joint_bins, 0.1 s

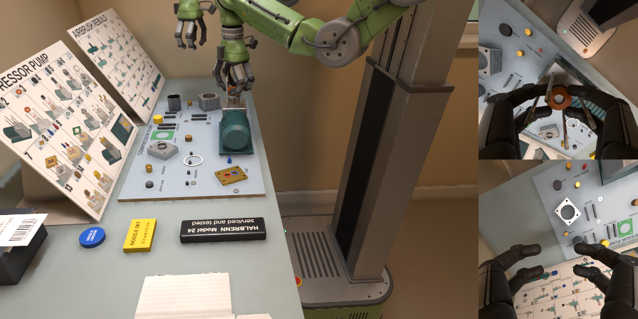R joints 8 -17 74 53 124 143 46, 489 -259 1010, 0 0 -100, 34 94 0, 45, tips 18 -31 131, 18 30 131, -18 30 131, -18 -30 131. L joints -39 -16 45 82 123 143 110, 361 -32 939, -1 1 -100, -61 79 1, 18, tips 18 18 130, 18 -16 130, -18 -16 130, -18 18 130. Torso joints 825. Base. Camera 390 846 1278, -4 -83 -55, -100 5 0

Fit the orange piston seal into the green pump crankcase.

128 128 128 128 128 128 128 91 128 128 128 128 128 128 128 128 128 128 128 128 128 129 126 128 130 126 130 7 128 128 128 128 128 128 128 128 128 128 128 128 128 128 128 128
